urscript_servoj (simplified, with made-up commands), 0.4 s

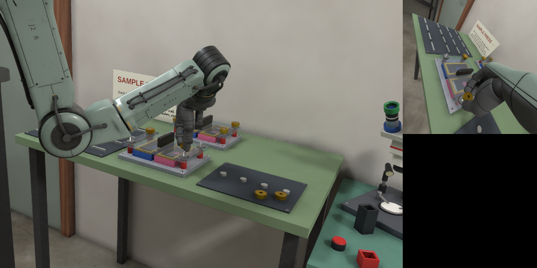R joints 50 6 114 39 -108 -63, 435 -221 87, 1 1 -100, 86 51 1, 21, tips 19 34 149, 31 73 150, 9 75 150, -13 51 68. Torso joints 667. Camera -491 -542 431, 91 27 -31, 31 -95 8
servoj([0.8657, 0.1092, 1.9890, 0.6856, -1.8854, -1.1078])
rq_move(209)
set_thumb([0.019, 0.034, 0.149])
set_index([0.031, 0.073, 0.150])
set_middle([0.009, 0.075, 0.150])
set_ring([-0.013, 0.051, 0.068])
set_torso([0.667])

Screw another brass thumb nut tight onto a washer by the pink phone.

servoj([0.8635, 0.0961, 1.9742, 0.6796, -1.8621, -1.1245])
rq_move(242)
set_thumb([0.022, 0.048, 0.146])
set_index([0.029, 0.065, 0.147])
set_middle([0.008, 0.070, 0.148])
